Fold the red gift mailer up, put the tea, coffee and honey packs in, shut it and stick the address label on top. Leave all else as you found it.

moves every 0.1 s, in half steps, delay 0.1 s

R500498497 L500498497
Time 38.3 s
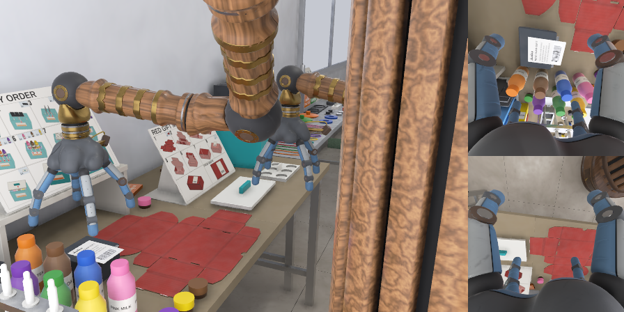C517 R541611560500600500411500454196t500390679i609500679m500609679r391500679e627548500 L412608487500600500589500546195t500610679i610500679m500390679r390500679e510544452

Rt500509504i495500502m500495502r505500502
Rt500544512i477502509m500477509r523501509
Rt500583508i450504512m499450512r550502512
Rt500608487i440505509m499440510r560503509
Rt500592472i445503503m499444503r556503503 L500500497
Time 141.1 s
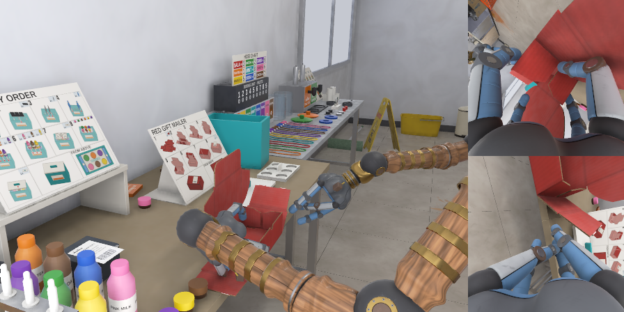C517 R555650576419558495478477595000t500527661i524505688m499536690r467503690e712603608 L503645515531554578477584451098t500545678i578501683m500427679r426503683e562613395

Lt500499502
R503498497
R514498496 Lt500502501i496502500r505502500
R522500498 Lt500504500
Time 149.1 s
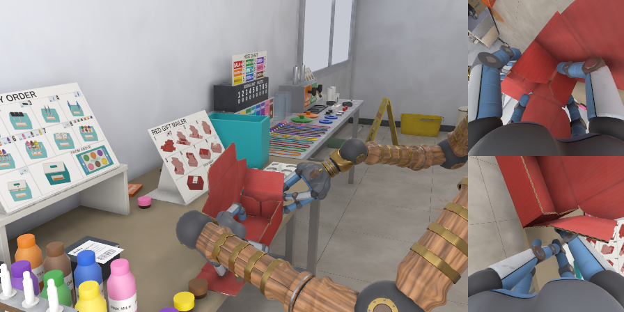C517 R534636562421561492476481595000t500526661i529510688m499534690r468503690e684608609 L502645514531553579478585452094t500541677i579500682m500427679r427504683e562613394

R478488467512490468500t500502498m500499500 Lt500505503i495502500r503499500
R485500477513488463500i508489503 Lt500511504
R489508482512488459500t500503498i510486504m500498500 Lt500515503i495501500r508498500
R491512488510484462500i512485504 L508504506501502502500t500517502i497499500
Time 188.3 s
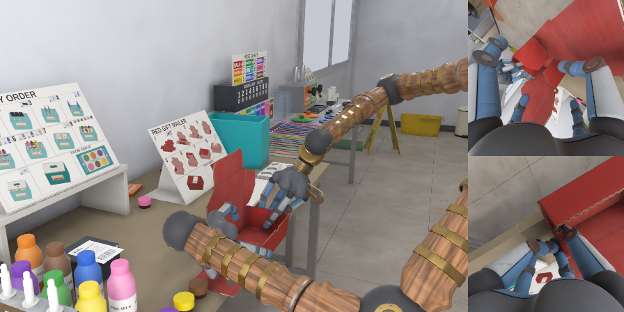C517 R530649565451587499413451508000t500522660i532505689m499525686r468504690e641557630 L496637499531553579478585452098t500546679i605501680m500427679r394500679e561610387

L481458445i502500499r499500500
Rt500500499 L487470462
Rt500501499 L494480477i501500500
Rt500501499 L499490490
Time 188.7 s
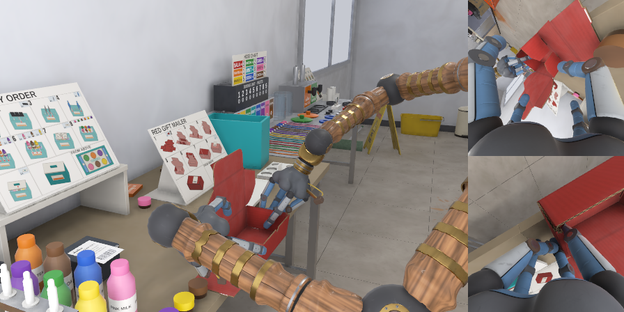C517 R530649565451587499413451508000t500522660i532505689m499525686r468504690e641557630 L492630490531553579478585452098t500545679i607500679m500427679r393500679e560607383

Rm517491496
Ri483494495
hold
Rt500501499
Rt500501498m517490495
Rt500500499
Rt500501498 L501498498
Rt500501499
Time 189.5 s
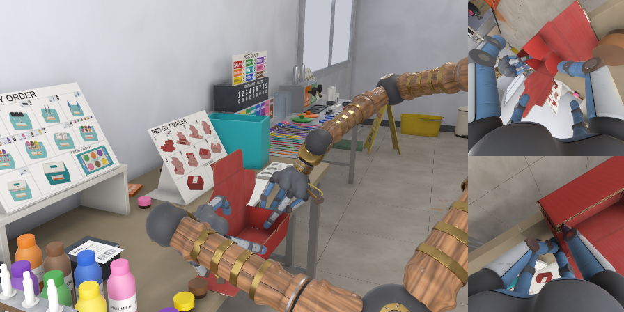C517 R530649565451587499413451508000t500521660i532505689m499524686r468504690e641557630 L492630490531553579478585452098t500545679i608500679m500427679r393500679e560607382

Rm517491496
Ri483495495
hold
Lt500477501i462497511m500522510r537498511
Lt500451495i429495511m499538511r571497511
Ri483496495 Lt500433481i434495508
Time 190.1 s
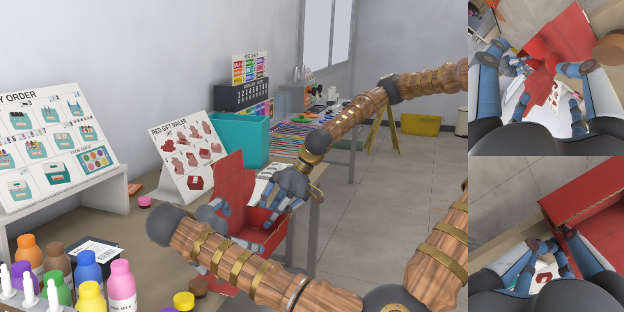C517 R530649565451587499413451508000t500521660i532505690m499524686r468504690e641557630 L492630490531553579478585452062t500523681i578497689m500441688r422498689e560607382

Lt500450480i461497501m499523502r539498501
Li488499499m500508500r512499499
Li490500499m500507499r510500499
Lt500495496i492500499r508500499
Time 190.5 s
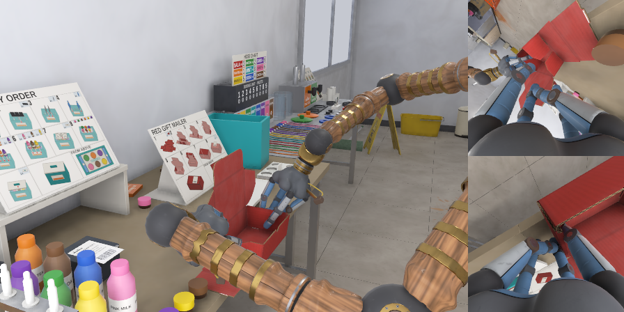C517 R530649565451587499413451508000t500521660i532505690m499524686r468504690e641557630 L492630490531553579478585452000t500474662i539495691m499463691r461496691e560607382

Lt500495496
Ri482496495 Lt500498498
L507498504495494497500t500497497
L516494512488484493500
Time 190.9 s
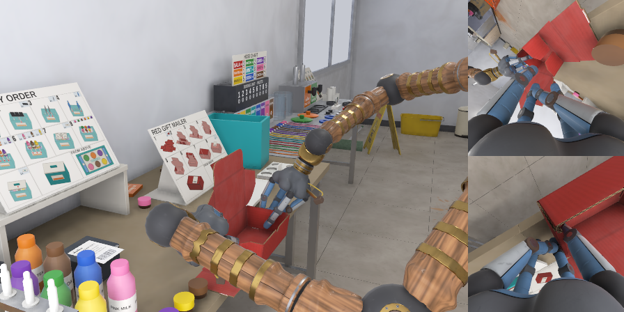C517 R530649565451587499413451508000t500521660i532505690m499524686r468504690e641557630 L492630490530554579479584450000t500473661i532495690m499464690r467497690e560607382

L522492519484476488500t500498499
Ri482497495 L524492518482474486500e509504489
L524492520480472487500t500497497
L522492519480472487500t500499499
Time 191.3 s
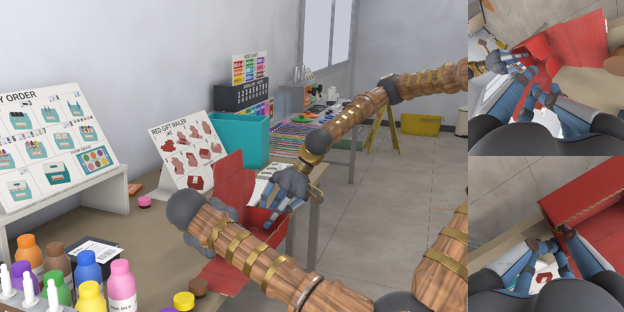C517 R530649565451587499413452508000t500521660i532505690m499524686r468504690e641557630 L497628494521562576498578437000t500473661i532495690m499464690r468497690e564609380

Ri483497495 L522492521481474484500t500497497m500503499
L524494520481474484500
L524494520480474487500t500497497
L522492521480474487500t500498498m500502500
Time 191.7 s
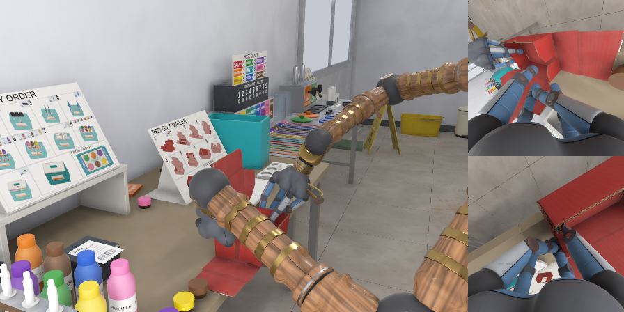C517 R530649565451587499413452508000t500521660i532505690m499524686r468504690e641557630 L501628498513571569520566428000t500472661i532495690m499465690r468497690e563609380

L522492521482472486500t500499498
Rm518491496 L522492521482472486500t500499499e480486510
L523494523481472484500t500500499m500504499
L519496524485472483500t500497497
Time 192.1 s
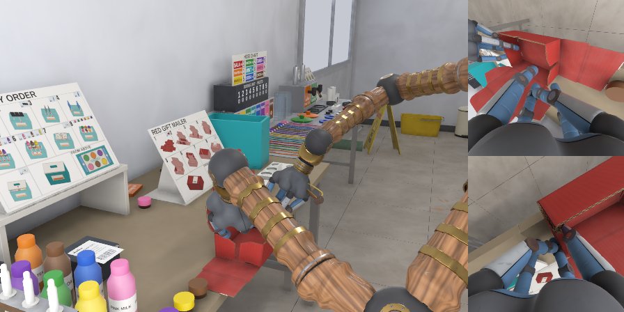C517 R530649565451587499413452508000t500521660i532505690m499524686r468504690e641557630 L505627503508579560542552426000t500474661i532495690m499464690r468497690e560606382

Rm518491495 L516498527489472484500t500495495
L514500527493470483500t500493494
Ri483498494 L514500529495468483500t500497498
Rt500501498 L512500530497468482500
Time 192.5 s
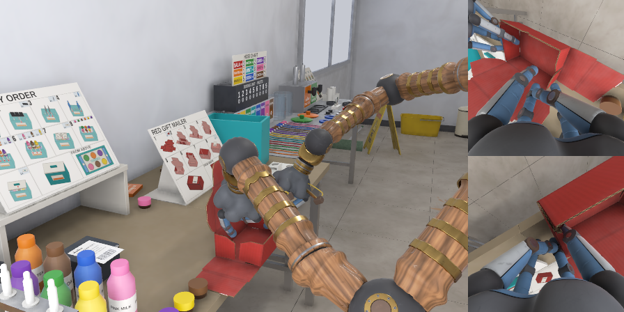C517 R530649565451587499413451508000t500521660i532505690m499524686r468504690e641557630 L508627509505582557565541435000t500472660i532495690m499464690r468497690e558607388

L510500530497470482500t500500499m500502499
Rt500501499 L512502530495470483500t500499498e491500527
Rt500502499i482497495 L512502530495468483500t500500499e491500527
Rt500501499 L512500528495468483500t500501501m500499500
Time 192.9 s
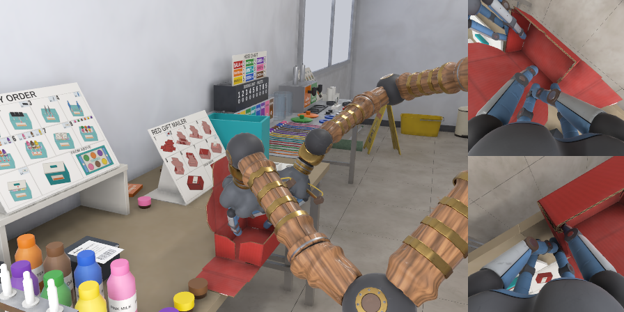C517 R530649565451587499413451508000t500521660i533505689m500524686r468504690e641557630 L510627515503584555583529452000t500473660i532495690m499465690r468497690e557608394

Rt500502499 L514500527497470482500
Rm517491496 L512500528497470482500m500498501
Rt500501499 L510502530495468483500t500497497m500504500
Rt500501498 L513502532495468483500t500496497
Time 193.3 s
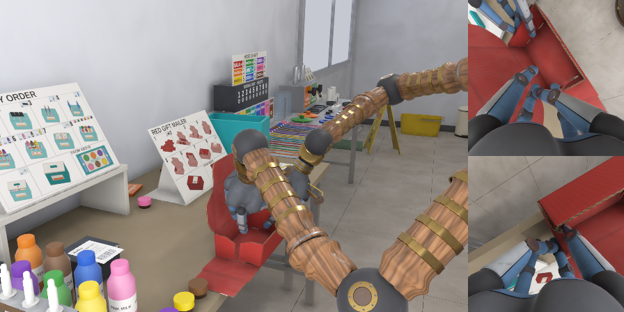C517 R531649565451587499413451508000t500521660i532505690m500524686r468504690e641557630 L512628522502585553595515473000t500473661i532495690m499463690r468497690e556610401

L512500530495470483500t500498499m500503500
L511502532497470482500m500504499
Rt500501499i481497494m516491496 L511504541498468484500t500498498e491500536
Rt500502499 L511506549500468484500t500497498
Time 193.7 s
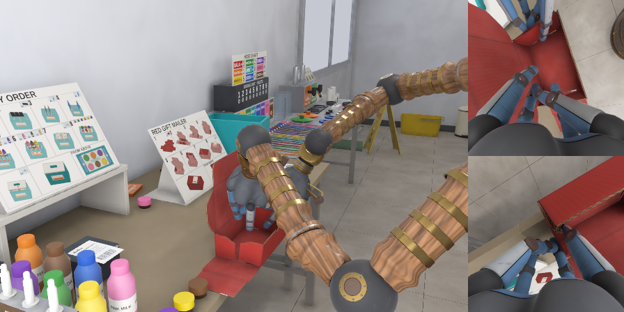C517 R530649565451587499413451508000t500521660i532505690m500524686r468504690e641557630 L514629530502586550600501496000t500472661i532495690m499464690r468497690e555610408

L508506554502470483500t500498498
L509506556501470481500m500503499
L510506558501468481500t500500499m500503499
L510506558502468483500t500499498m500502499
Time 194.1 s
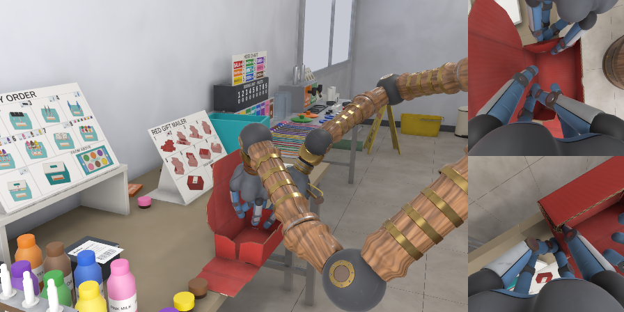C517 R530649565451587499413451508000t500521660i532505690m500524686r468504690e641557630 L516631542502586551597486519000t500472660i532495690m499464690r468497690e554610419

L513510555503474487500t500499499e498496540
L513512548502484493500t500500499
L513512540501494498500t500499499
Rt500501498 L509508526501498498500
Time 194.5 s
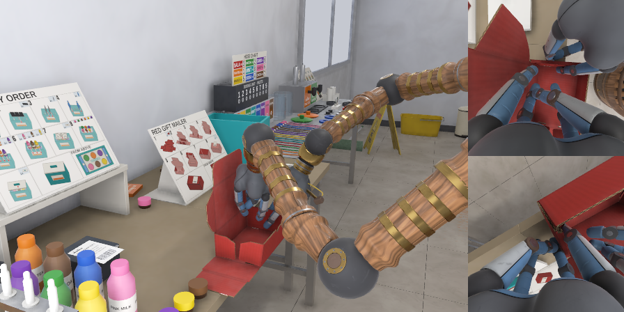C517 R531649565451587499413451508000t500521660i532505690m500524686r468504690e641557630 L519633554502586551592479532000t500473660i532495690m499465689r468497690e554610427

L506502513t500498499m500502500
L503500503
hold
Rt500502498m515492496 Lt500499499m500502500
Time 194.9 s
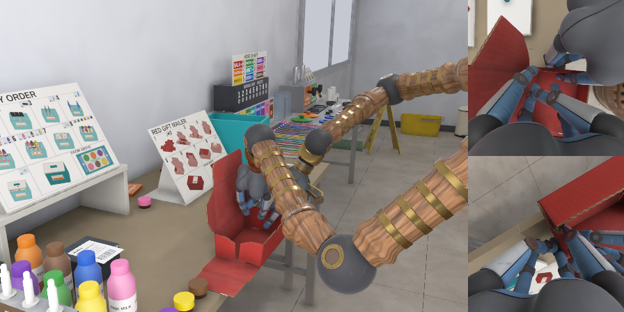C517 R530649565451587499413451508000t500520660i532505690m500524686r468504690e641557630 L519634556502586552592478532000t500472660i532495690m499464690r468497690e554610428

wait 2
Ri481497494
L501498496m500504499
Lt500499499
L499498496
hold
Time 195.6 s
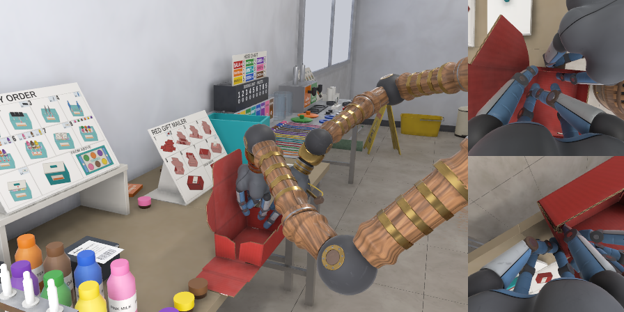C517 R530649565451587499413451508000t500520660i532505690m499524686r468504690e641557630 L519634555502586552592478532000t500472660i532495690m499465690r468497690e554610428

Lm500502500
L501500498
L502506499
L503514503t500499499m500505499
L502518501
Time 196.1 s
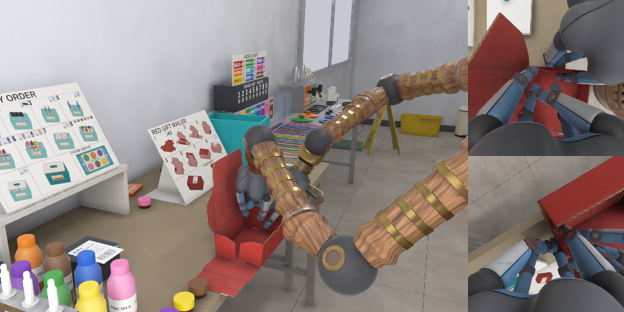C517 R530649565451587499413451508000t500520660i532505690m499524686r468504690e641557630 L519636556502586552592478532000t500473661i532495690m499463691r468497690e555610428

L502516499
Rm515491497 L501514498t500499499m500504499
Rt500502498 L504518499
L504518501
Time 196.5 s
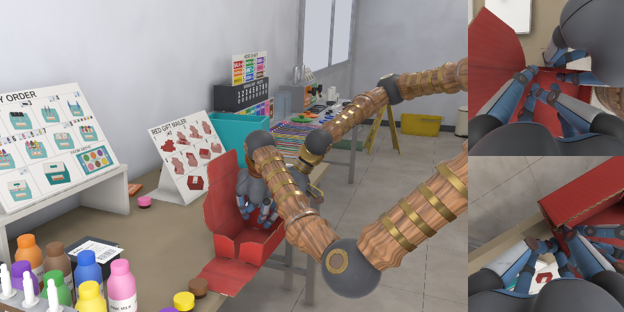C517 R531649565451587499413451508000t500520660i532505690m499524687r468504690e641557630 L519637556501585553592479532000t500473661i534496690m499465690r468497690e556612427

Rm514492496 Lm500503499
Li497498499
L502516501495500497500i497497499
Rt500502498m514493496 Li496497499m500502500
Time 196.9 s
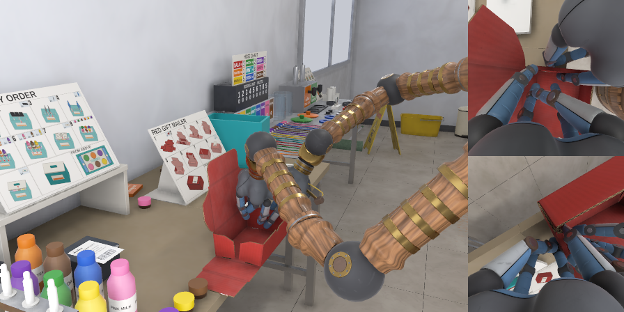C517 R531649565451587499413451508000t500520660i532506689m499523686r468504690e641557630 L519638555501584554592479532000t500473661i534497690m499465690r468497690e557613427

hold
L503514503i495496499m500502500
R503502495498504499500 Lm500503499
R505504495495510497500i481496494m514493497 Li495495499
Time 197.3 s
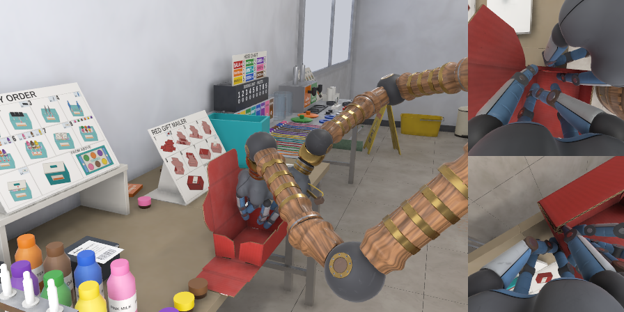C517 R531649564451587499413451510000t500520660i532506689m500523686r468504690e641558630 L519638556501584554592479532000t500473661i533496690m499464690r468497690e557613427

R505504495493512498500
R505504496493512498500 Lm500501500
R507504496491514496500 Li497495499m500501500
R507504496491514496500i483496495m512492496e501510498 Li495495498
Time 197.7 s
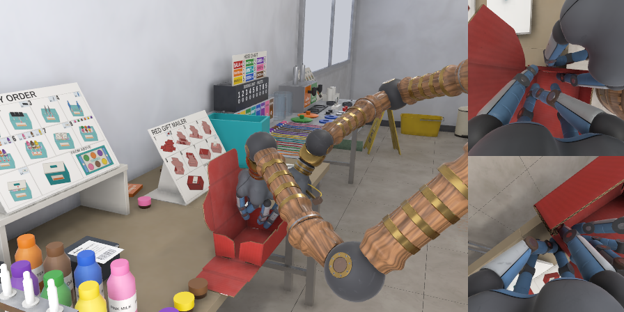C517 R531649564452588499414453523000t500520660i530506689m501524686r468504690e643562629 L519638556501584554592479532000t500473661i533496690m499464690r468497690e557613427

R507504496491514498500i484496495 Li495494498
R507504496493514498500i485495496m511491496 Li495494498
R506504498495508497500i486495496m510491497 Li494494498m500503500
Ri487495496m509491497 Li493493498
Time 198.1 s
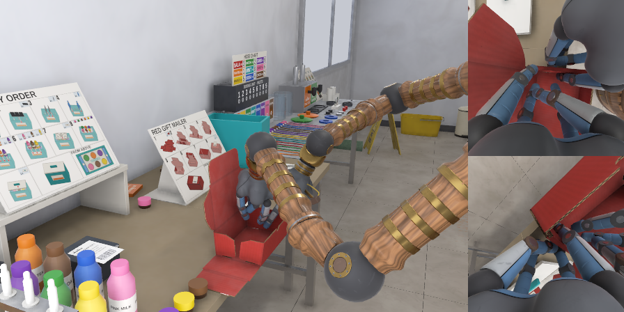C517 R532650563452588499417456533000t500520660i529506689m502524686r468504690e644565629 L519638556501584554593479531000t500473661i534496690m499463690r468497690e557613427

R504502499499500498500i486495496m508491497 Lm500504499
Rt500502498i487495496m507491496 Lm500504499
Ri487495496 Li493493498
Rm506491496 Li493493498m500504499
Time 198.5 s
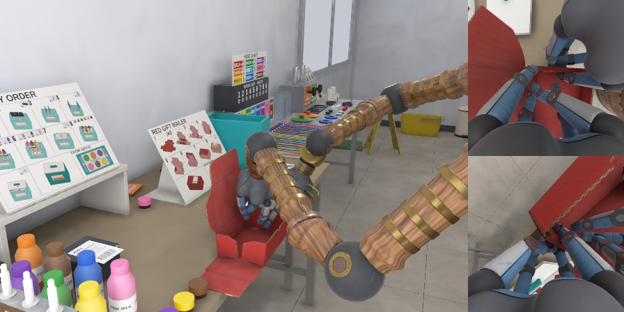C517 R532650563453588498417456534000t500520660i527506689m502524686r468504690e644565629 L519638556501584554593479531000t500473661i533496690m499464690r468497690e557613427

Ri488495496
Rm506491497 Li493493497m500503499
Ri489495496m505491497 Li492493497
Ri490495496
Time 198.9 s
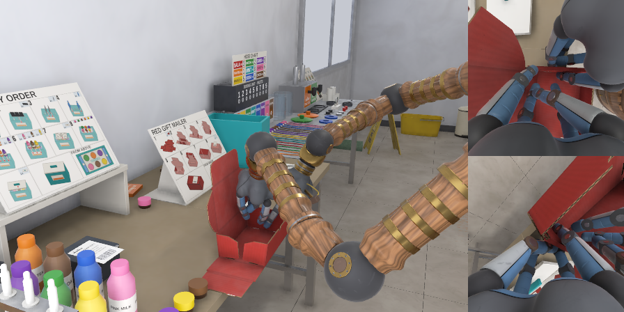C517 R532650563453588498417456534000t500520660i527505688m502524686r468504690e644565629 L519638556501584554593479531000t500473661i533495690m499465690r468497690e557613427

R505502496498504499500i491495497m504491497 Lm500502500
R507498496493512498500i494495498 L502516499
R507496494489516497500i495496498 L502516499m500502500
R506494492489518497500i497497499m503491496 L502516499m500504499
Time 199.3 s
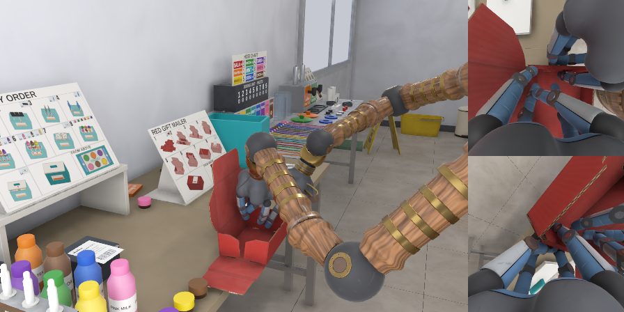C517 R533650563453588498420459543000t500520660i526502688m501524687r468504690e645568628 L519638556501584554592479532000t500473661i532493689m499463691r468497690e557613427

R507492494489520497500i497499499 Li492495498m500504499
R507492494487520499500i498501499m502491497e507516496 L502518501
R505494495487520499500i499502499m500501500
R505494495489520499500i502503501m498509502 L502518501t500500499i492495498
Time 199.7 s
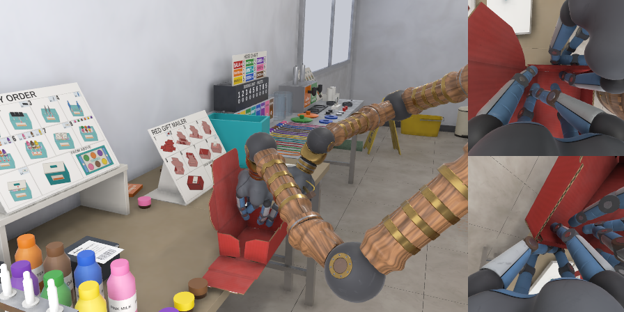C517 R534648562454589497427464558000t500520660i526502687m502524687r468504690e647572627 L519638556501584554592479532000t500473661i533493690m499464690r468497690e557613427

R503494495491516498500t500503498i503503501m497510502 L502520501i491496497
R501496498t500503498m497509502 Lt500501501i491496497
Rt500504498i503502501m499503501 L502520499t500499499i491496497
Rt500507498i503501501 Li488496497
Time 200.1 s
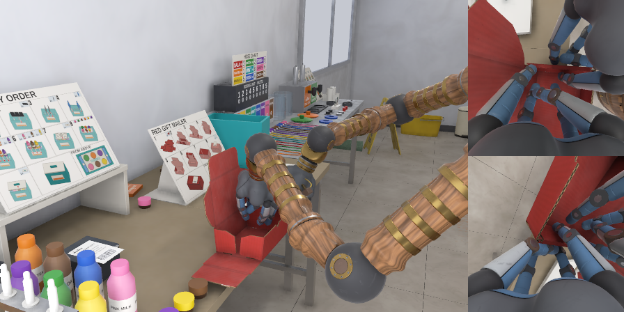C517 R534648561455589496431467564000t500524657i529505689m499534689r468504690e648574627 L519638556501584555593479531000t500474661i536495690m499465690r468497690e558613427

Rt500508497i503501501m500498500 Li487495496
Rt500498504 Li486494496
Rt500499501 Li485493496
Rt500497502m500497499 Li485492495
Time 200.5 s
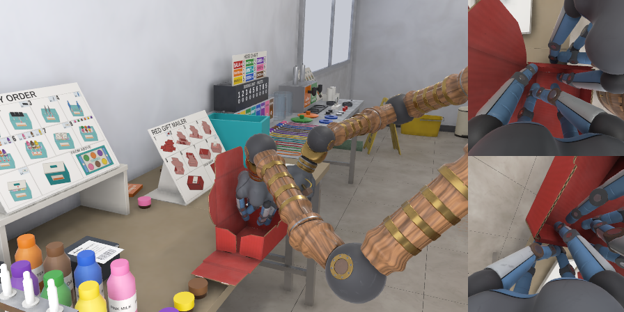C517 R534648561455589497431467564000t500527658i532505690m499534689r468504690e648574627 L519638556501584555593478531000t500473661i535497690m499465690r468497690e558613427

Rt500501500m500497500 Lt500498499i484492495
Rt500501500 L504514499
Rt500501500 L503510495t500499499i484492495
R503484497m500500501 L500504492
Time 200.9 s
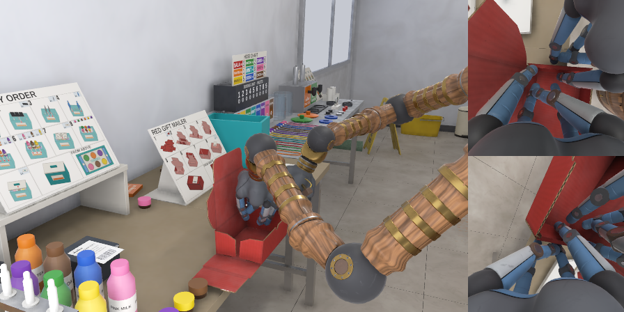C517 R534648561455589497431467564000t500527659i532505690m499534690r468504690e648574627 L519638555501584554592479532000t500473661i533493690m499465690r468497690e558613427

R507454494498502501500 L499500488
R511432495493508498500m500499500e501472512 L495494483e485486498
R516426498484516494500m500499499e508474512 L495482481t500498499i504503502e484484494
R518434503478522494500t500500499m500497499e519490509 L495482481497506503500i511506504
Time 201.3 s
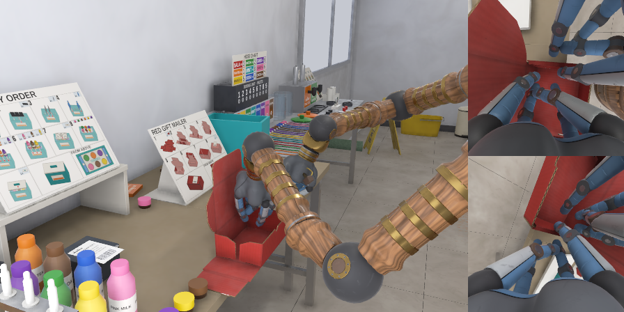C517 R536635561456590494434472570000t500527659i532505690m499536691r468504690e650569629 L518637552502585552592478532000t500473661i521489686m499465690r468497690e556612425

R516446514474524495500e531502508 L497490482492518510500t500499499i511506503
R512462528472522495500t500500499m500499500 L496496485490528515500
R509476541470522496500t500501499m500499500 L496498486490532517500
R509484547470522496500m500498500 L498498486490532515500t500496496
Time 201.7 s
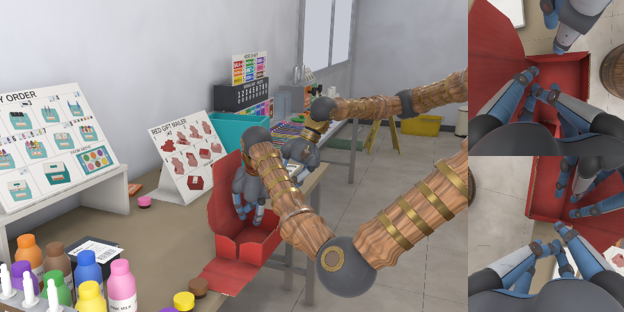C517 R539626567457589483448491585000t500527658i532505690m499536690r468504690e659571631 L517636549502588547598490516000t500473661i531495689m499465690r468497690e552608424

R511486547470520498500t500502499 L498496486490530515500t500495495
R508488537477514498500e537514500 L498498486490530517500t500495495
R504492515489508499500 L498498484490530517500m500502499
L496498485490530515500e473470499
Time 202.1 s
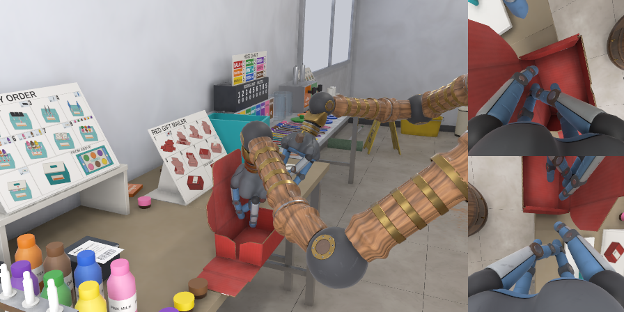C517 R540624574456586473457507590000t500527659i532506690m499537691r468504690e668574631 L516636546500592539600503493000t500472659i532495689m499464690r468497690e547603424

L496498485490530515500t500497497m500501499e473468499
L498498484490532515500m500499500
R502500499t500501499 L498496484490532517500t500501500m500503500
L498502484490530517500t500500499
